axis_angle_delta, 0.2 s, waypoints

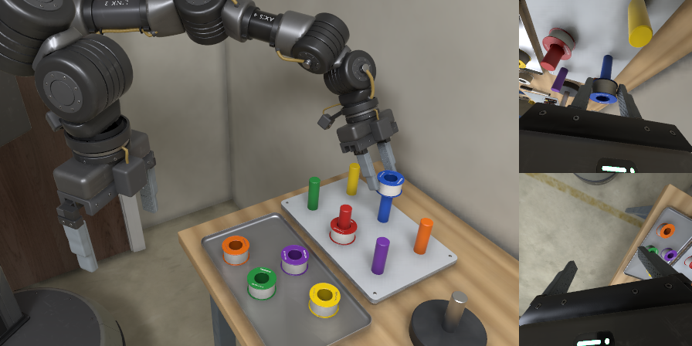R 557 -45 958, 0 0 -100, 0 100 0, 110. L 803 386 836, 47 -21 -85, 42 91 0, 44. Camera 916 -373 1366, -36 73 -58, 90 44 0

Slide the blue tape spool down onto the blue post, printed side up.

right position: 0.0 -0.1 0.1
left position: 0.0 0.0 -0.9; rotation: -0.47 0.88 -0.03 0.4; gripper: 4.1
